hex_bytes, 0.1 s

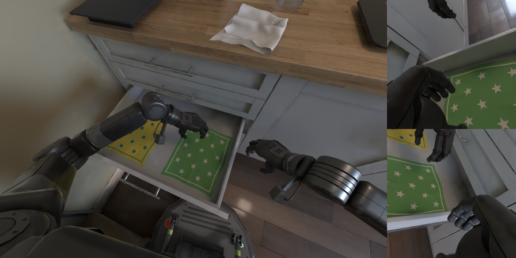R 185 513 135, -5 100 1, -45 -3 89, 54, tips 15 13 125, 22 82 125, 4 81 125, -12 82 122, -27 83 109. L -39 543 253, 1 100 -1, -100 1 -3, 53, tips 15 -13 124, 21 -81 125, 4 -81 125, -13 -81 122, -28 -83 110. Base. Head 14 46. Camera 1154, -6 88 46, 100 7 0

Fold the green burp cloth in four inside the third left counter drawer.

86486E8508177E37957178008008008008008008008008008008008008008008007B57B78537FB80088270B800800800800800800800800800800800800800800800800800800800800
